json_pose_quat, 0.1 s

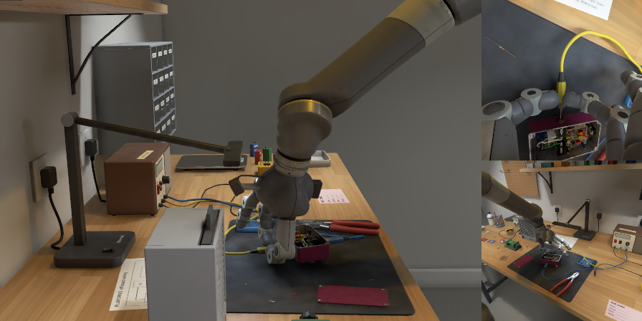R 393 572 890, 32 -3 -95, 83 -48 30, 3, tips 0 -15 158, 30 94 176, 0 11 160, -30 95 177. Camera -304 1285 1289, 71 -66 -22, -68 -73 -2
{"arm": {"position": [0.393, 0.572, 0.890], "rotation": [0.095, 0.849, 0.502, 0.135], "gripper": 0.003, "thumb": [0.000, -0.015, 0.158], "index": [0.030, 0.094, 0.176], "middle": [0.000, 0.011, 0.160], "ring": [-0.030, 0.095, 0.177]}}

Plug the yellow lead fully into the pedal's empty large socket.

{"arm": {"position": [0.392, 0.569, 0.888], "rotation": [0.041, 0.849, 0.500, 0.166], "gripper": 0.000, "thumb": [0.000, 0.000, 0.148], "index": [0.030, 0.095, 0.176], "middle": [0.000, -0.015, 0.142]}}
